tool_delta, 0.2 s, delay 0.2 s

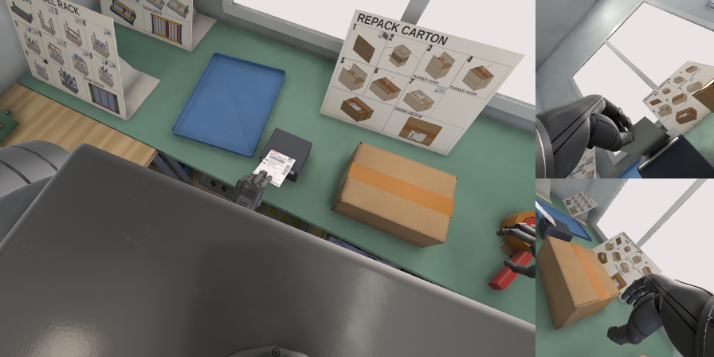R 481 535 60, -3 95 30, -11 -30 95, 46, tips 12 10 104, 17 69 105, 3 69 105, -10 69 102, -23 71 92. L -5 598 236, 39 50 77, -23 86 -45, 0, tips 13 -34 104, 20 -44 105, 5 -44 105, -8 -34 49, -18 -34 44. Base. Head 22 68. Camera 1554, 0 93 37, 100 0 0

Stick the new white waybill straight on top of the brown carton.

R500500500500500500501t500500500i500501500r500500500l500499500 L500476452501500500500t499495498i499503499m500502499r500500499l500500499 B500500500
